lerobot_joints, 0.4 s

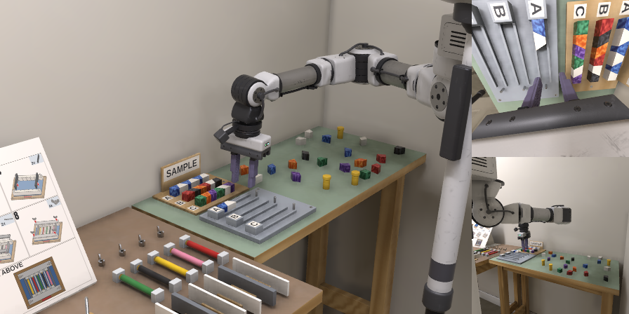R joints 18 88 -94 112 -96 87 -19, 611 288 66, 5 2 -100, 91 40 5, 35. Torso joints 623. Base. Camera -589 1162 701, 76 -54 -36, -57 -82 1
{"j1.pos": 17.9, "j2.pos": 87.6, "j3.pos": -93.6, "j4.pos": 112.3, "j5.pos": -96.5, "j6.pos": 86.9, "j7.pos": -19.2, "grip.pos": 32, "t1.pos": 623.1, "forward.pos": 0.0, "left.pos": 0.0, "turn_left.pos": 0.0}

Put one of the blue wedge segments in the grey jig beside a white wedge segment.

{"j1.pos": 35.9, "j2.pos": 90.4, "j3.pos": -94.7, "j4.pos": 118.6, "j5.pos": -99.7, "j6.pos": 83.0, "j7.pos": -48.9, "grip.pos": 32, "t1.pos": 617.3, "forward.pos": -0.1, "left.pos": -0.2, "turn_left.pos": 0.0}
